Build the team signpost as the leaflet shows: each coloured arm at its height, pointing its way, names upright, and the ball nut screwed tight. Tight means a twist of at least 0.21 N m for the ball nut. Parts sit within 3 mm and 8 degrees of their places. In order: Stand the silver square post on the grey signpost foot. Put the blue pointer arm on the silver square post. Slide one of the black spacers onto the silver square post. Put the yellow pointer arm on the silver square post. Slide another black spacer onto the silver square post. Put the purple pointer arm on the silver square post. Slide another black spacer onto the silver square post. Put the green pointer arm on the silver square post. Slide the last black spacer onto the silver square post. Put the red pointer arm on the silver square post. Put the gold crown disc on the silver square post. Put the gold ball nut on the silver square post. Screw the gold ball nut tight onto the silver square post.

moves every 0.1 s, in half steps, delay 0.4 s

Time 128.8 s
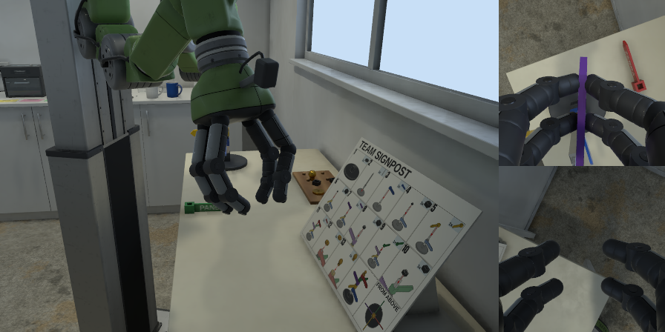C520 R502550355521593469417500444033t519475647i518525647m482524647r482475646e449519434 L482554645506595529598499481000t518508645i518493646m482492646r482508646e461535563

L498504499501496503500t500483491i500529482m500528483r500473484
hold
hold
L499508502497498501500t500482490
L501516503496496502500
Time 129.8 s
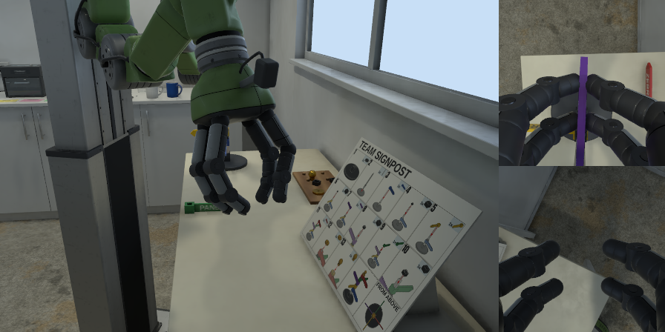C520 R502550355521593469417500444033t519475647i518525647m482524647r482475646e449519434 L476560646497595531600501507000t518508645i518493646m482492646r482508646e460537561

L498518499
Re500502500 L500526500e496498488
L499538502
L497556501t500481489i500531480m500530481r500471482
L497572501t500478487i500534477m500533478r500467479
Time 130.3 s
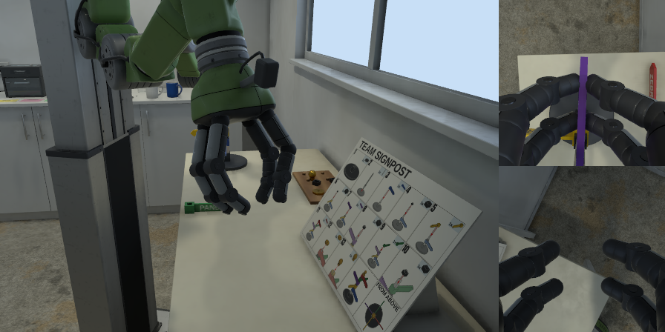C520 R502550355521593469417500444033t519475647i518525647m482524647r482475646e449519434 L476566646496595531600501507000t518508645i518493646m482492646r482508646e460539560

L499578502t500475485i500537473m500536474r500464476
L499574502t500474484i500539472m500538473r500463474
L500556500
L500534500
L498516499
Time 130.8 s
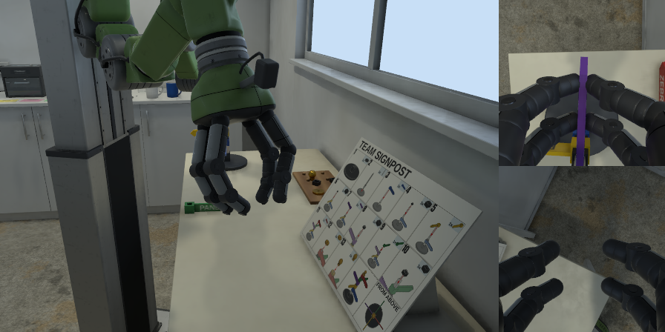C520 R502550355521593469417500444033t519475647i518525647m482524647r482475646e449519434 L476580647496595531600501507000t518508645i518493646m482492646r482508646e459541557

L498504499t500480488i500532479m500531480r500469481
Lt500482490i500529482m500528483r500473484
hold
Lt500486493i500523488m500522488r500479489
Lt500495498i500508497m500508497r500492497
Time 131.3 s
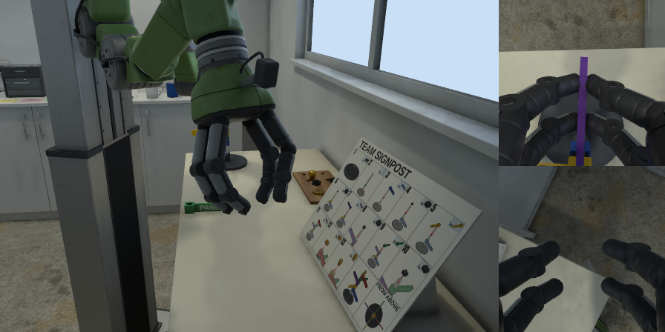C520 R502550355521593469417500444033t519475647i518525647m482524647r482475646e449519434 L476591647496595531600501507000t518508645i518493646m482493646r482508646e459544554

Lt500501500i500499500m500499500r500500501
Lm500499500r500501500
Lt500501499i500499499m500499499r500501499
Lt500502499i500499499m500499499r500502499
Lt500506500i500493500m500494500r500506500
Lt500507501i500491500m500492500r500508500
Lt500504501i500493500r500506500
